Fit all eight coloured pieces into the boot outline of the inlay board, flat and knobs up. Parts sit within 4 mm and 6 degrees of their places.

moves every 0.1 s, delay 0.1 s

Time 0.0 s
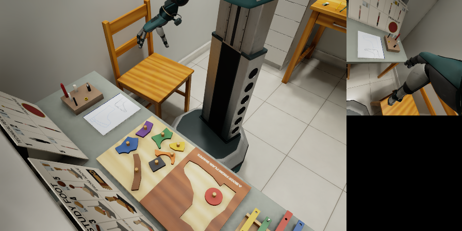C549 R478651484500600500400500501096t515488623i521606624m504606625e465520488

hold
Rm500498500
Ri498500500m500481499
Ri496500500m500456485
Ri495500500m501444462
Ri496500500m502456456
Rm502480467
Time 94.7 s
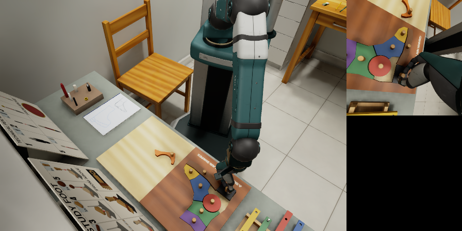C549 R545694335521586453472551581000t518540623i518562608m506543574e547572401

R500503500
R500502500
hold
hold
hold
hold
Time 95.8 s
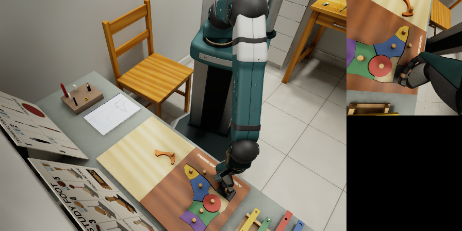C549 R545695335521586453472551581000t518539623i518561608m506543574e547573400

R500497500
R500494500
R500493500
R500493500
R500495500
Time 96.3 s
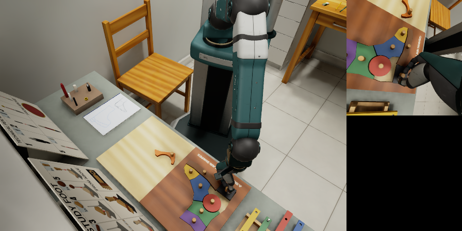C549 R545693335521586453472551581000t518540623i518562608m506543574e547572401

hold
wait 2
R499501500500501500500
R499502499500502500500
R500503499
R500503500500501500500
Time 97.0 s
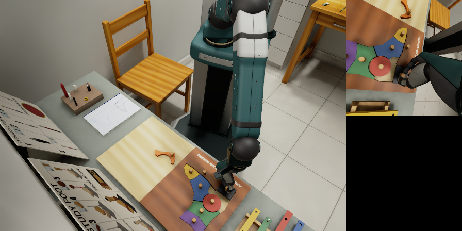C549 R545693335520586453473551582000t518540623i518562608m506543574e547572401

R500503501
R500503500
R500504500
R500503500
hold
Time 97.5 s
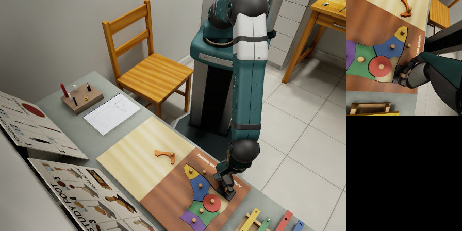C549 R545695335520586453474551582000t518540623i518562608m506543574e547573400

hold
R499500500
R498501500500501500500
hold
R500501500
hold
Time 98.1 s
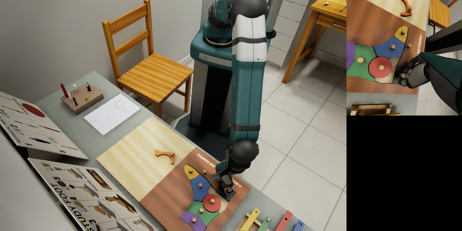C549 R544695335519586452475551582000t518540623i518562608m506543574e547573400

hold
hold
R499500499
R500500499500501500500
R501501501500500500500
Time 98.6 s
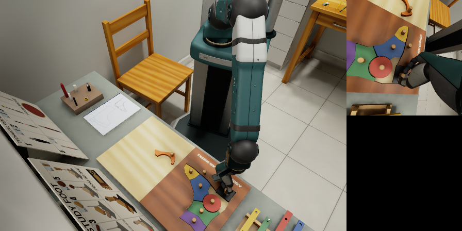C549 R544696334519586452475551582000t518540623i518562608m506543574e547573400

R503501502500498500500
R503501502
R501502502
hold
hold
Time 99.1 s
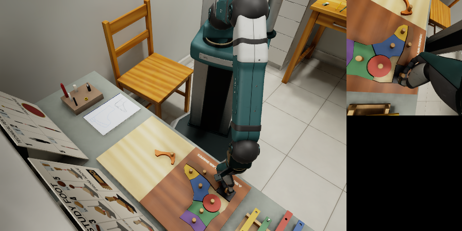C549 R545696335520586453474551582000t518539623i518561608m506543574e547573400

hold
Rt500497501
hold
Rt500498500
Rt500499500
hold
hold
Rt501499500
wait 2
R500497500t501500500
R500493501499500500500
R500487502497500500500
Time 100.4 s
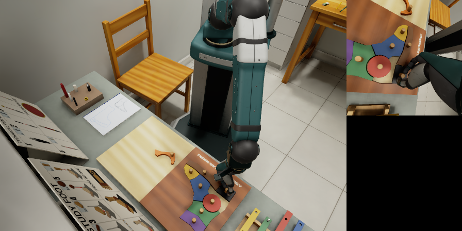C549 R545696335520586453474551582001t519536623i518560608m506543574e547573400

R498483502495499500500
R493484505496496500500
R487486510498493499500
R478488516499488499500
R470491521499484499500
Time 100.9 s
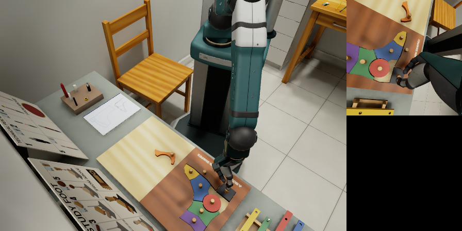C549 R542687339525582449468557576001t519536623i518560608m506543574e544562407

R466495523499482499500
R467499523499482499500
R467500523499482499500
R467500523499481499500
R467500523499481499500
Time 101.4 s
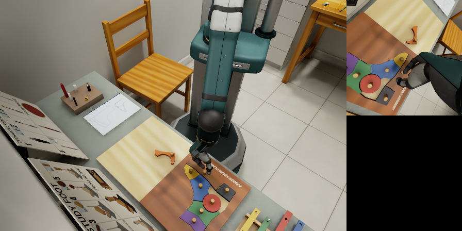C549 R524685352542581459445559559001t519536623i518560608m506543574e532556413

R468500523499482500500
R469502523499482500500
R468504522499482500500
R468506522499482500500
R470507521499482500500
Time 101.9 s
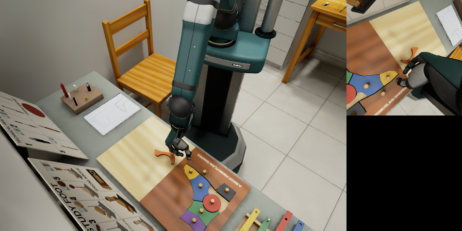C549 R507687366554580474428560536001t519536623i518560608m506543574e521555419

R478508516499487500500
R487508509500493500500
R495505504500497500500
hold
R500500500
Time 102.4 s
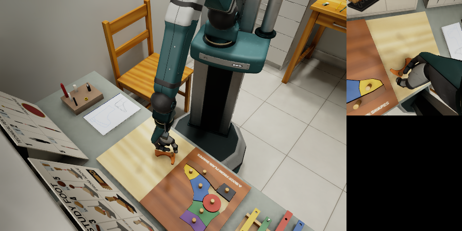C549 R499690372558580483423560522001t519536623i518560608m506543574e516557420

hold
hold
hold
Rt496488501
Rt496494501
hold
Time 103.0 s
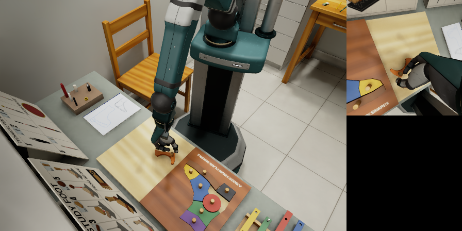C549 R499690372558580483423560522008t517529624i518560608m506543574e516557420

hold
hold
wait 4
R500504500t500499500
R500509500
R500511500
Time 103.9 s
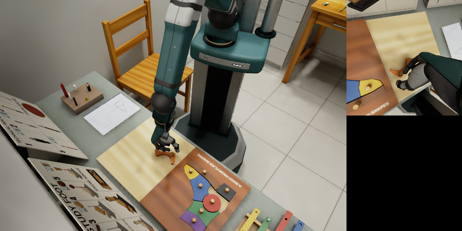C549 R499691372558580483423560522007t515530624i518560608m506543574e515558419

R500510500
R500508500
R500506500
R500503500
hold
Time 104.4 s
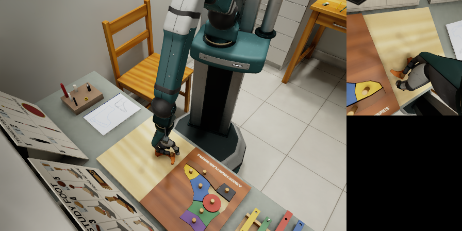C549 R499696372558580483423560523008t515529624i518560608m506543574e514561417

hold
Rt500497500
Rt501506499
hold
Rt501506499
Rt501506499
Rt501506499
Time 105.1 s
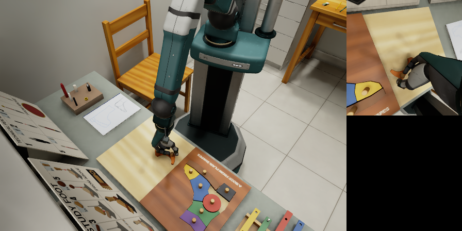C549 R499696372558580483423560522002t516535623i518560608m506543574e514561417

Rt501506499
Rt501506499
Rt502506499
Rt501506499
Rt501505499
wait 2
R499497500
R499493500
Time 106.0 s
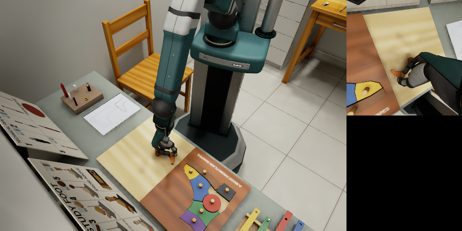C549 R499695372558580483423560522000t517539623i518561608m506543574e514560417

R500486500
R501481500
R500480500
R500484501
R500491500
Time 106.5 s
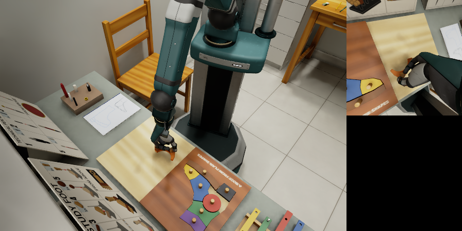C549 R499687372558580483423560522000t517540623i518562608m506543574e517554421

R500497500
hold
hold
hold
R507500493500502500500
R515500485500505500500
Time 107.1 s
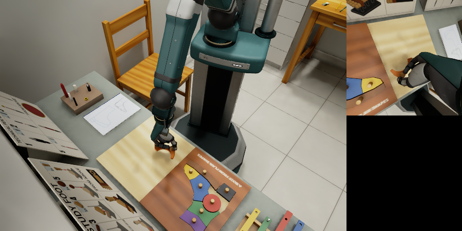C549 R500686371558580482424560523000t517540623i518562608m506543574e518554421

R524500476500509500500
R532499469500512500500
R535499466500513500500
R535500465501513500500
R535500465501513500500
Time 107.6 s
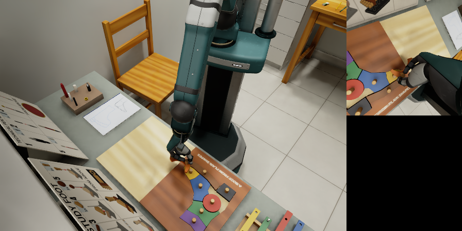C549 R516686354553580471431560540000t517540623i518562608m506543574e528558413

R535500466500513500500
R535500466500513500500
R535501466500513500500
R535502465500513500500
R534503467500512500500
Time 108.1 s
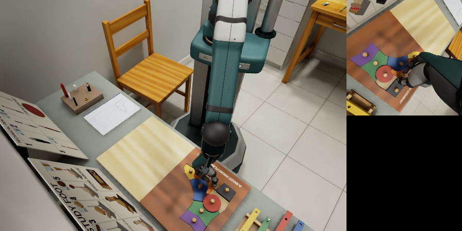C549 R535686334544581460442559556000t517540623i518562608m506543574e539566405

R525503475500509500500
R514504486499505500500
R506507494499502500500
R501510498
R499510500
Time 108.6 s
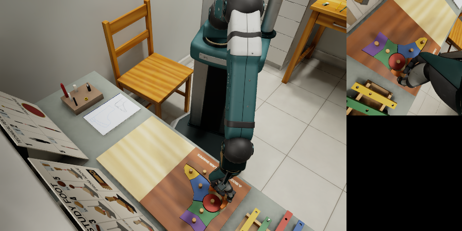C549 R542690326540581456448559561000t517540623i518562608m506543574e544572400

R499507500
R500504501
hold
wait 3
R500501500
R500502500
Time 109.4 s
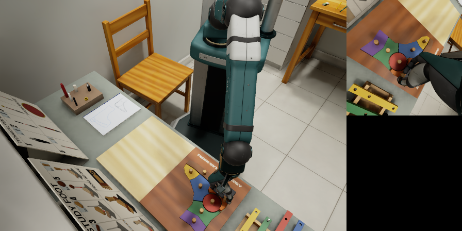C549 R542692326540581456448559561000t517540623i518562608m506543574e544574400

R500502500
R500502500
R500502500
R500502500
R499502500
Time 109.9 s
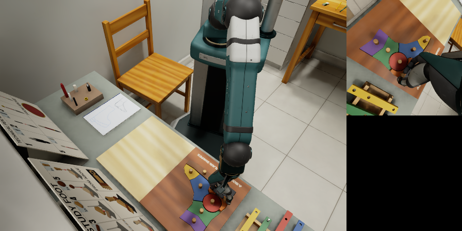C549 R542693326540581456448559561000t518540623i518562608m506543574e544574399

R499502500
R500501500
hold
hold
hold
R500502500
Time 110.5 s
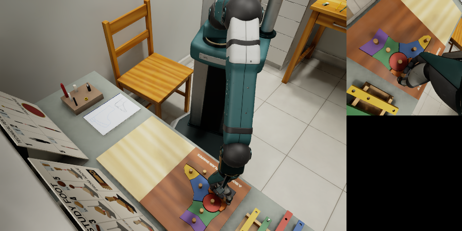C549 R542694326540581456448559561000t517540623i518562608m506543574e543575399

R500504500
R500504500
R500503500
R501502500
R501502500
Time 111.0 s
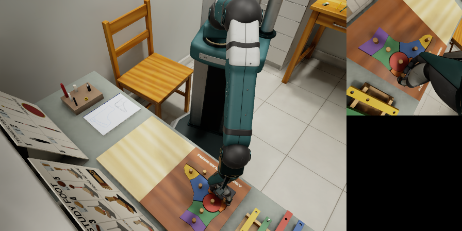C549 R542696326540581456448559561000t518540623i518561608m506543574e544576399

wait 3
Rt500497500
hold
hold
R500500500
hold
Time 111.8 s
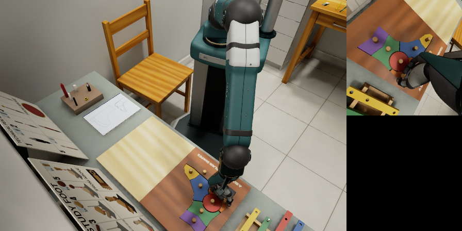C549 R542696326540581456448559561000t518537623i518560608m506543574e544576399

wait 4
R499496501t501492496i498516500
R499492501t500483488
R499487501t498480485i498515500
R500482502499500500500t496485488
R500473505t497491495
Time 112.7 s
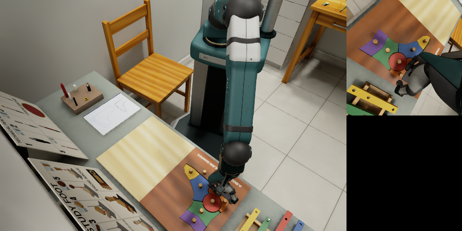C549 R542690327540580455448560561026t517519610i516577608m506543574e544572401

R500464511t499497497
R500461522
R500463532500500500500
R501467539
R501472541
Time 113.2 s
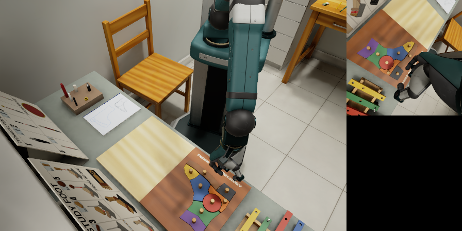C549 R543671340539580454448560560029t516516607i516577608m506543574e544552415

R501481534
R500489525
R500495513
hold
hold
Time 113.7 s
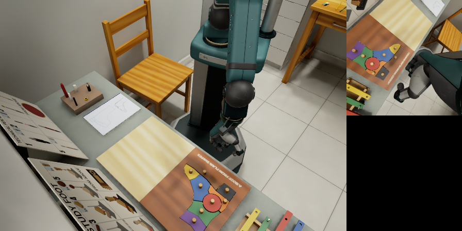C549 R543665351539580454448560560029t516516607i516577608m506543574e545544424

hold
hold
hold
hold
hold
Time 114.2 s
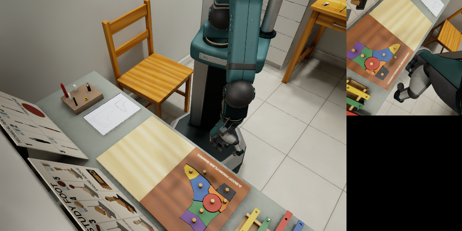C549 R543665351540580455448560560029t516516607i516577608m506543574e545544424

hold
hold
hold
hold
hold
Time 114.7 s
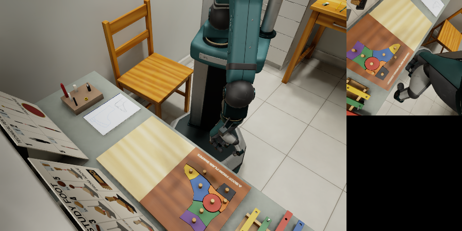C549 R543665351540580455448560560029t516516607i516577608m506543574e545544424

done
